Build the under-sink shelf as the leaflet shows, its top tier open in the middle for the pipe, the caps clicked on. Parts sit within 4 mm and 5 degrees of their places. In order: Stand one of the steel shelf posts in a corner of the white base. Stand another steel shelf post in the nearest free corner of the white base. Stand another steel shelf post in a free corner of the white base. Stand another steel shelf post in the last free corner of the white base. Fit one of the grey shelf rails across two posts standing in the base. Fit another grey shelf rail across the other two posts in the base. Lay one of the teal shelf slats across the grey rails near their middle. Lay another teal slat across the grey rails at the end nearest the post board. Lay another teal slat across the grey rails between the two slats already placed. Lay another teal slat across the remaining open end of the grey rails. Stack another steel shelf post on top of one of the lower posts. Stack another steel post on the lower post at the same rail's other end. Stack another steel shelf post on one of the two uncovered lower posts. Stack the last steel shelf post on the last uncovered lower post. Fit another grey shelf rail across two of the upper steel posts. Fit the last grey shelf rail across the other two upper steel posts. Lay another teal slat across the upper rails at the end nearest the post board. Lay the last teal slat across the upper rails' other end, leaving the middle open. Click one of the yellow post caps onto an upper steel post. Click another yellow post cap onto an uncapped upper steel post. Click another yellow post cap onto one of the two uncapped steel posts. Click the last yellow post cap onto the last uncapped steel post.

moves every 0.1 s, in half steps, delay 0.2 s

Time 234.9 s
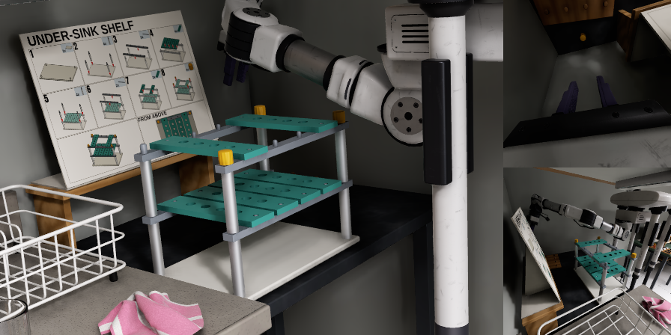C515 R484575729474594523435501424036e498540628

R516576522500504502500e509496509
R516594520500504502500e512498515
R512608515500504500500e511500513
R507616505e509500511
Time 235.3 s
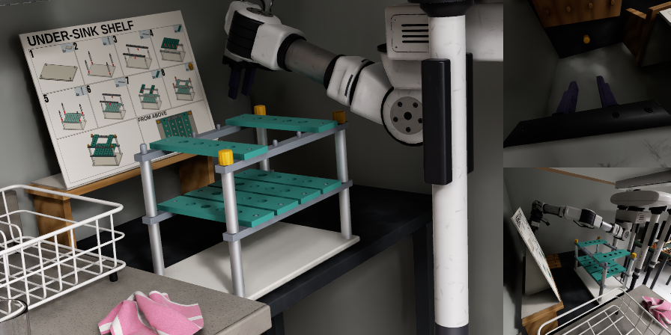C515 R486586733473593523434500425036e499540629

R500616496500500498500e509500511
R493610487500498498500e509498509
R486596481500496498500e507500507
R484578480e507498505
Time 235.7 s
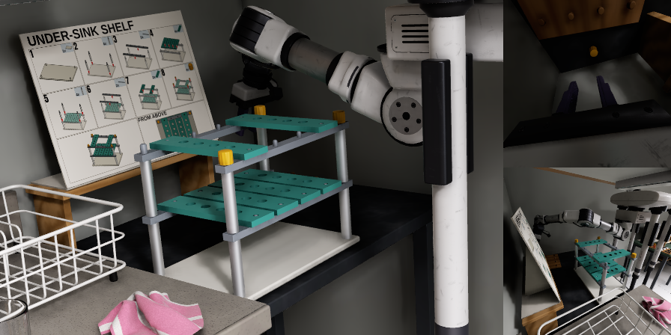C515 R487610735473593524432499426036e501540632

R484558482502496500500e504498504
R488538485e502498502
R493518491e500500504
hold
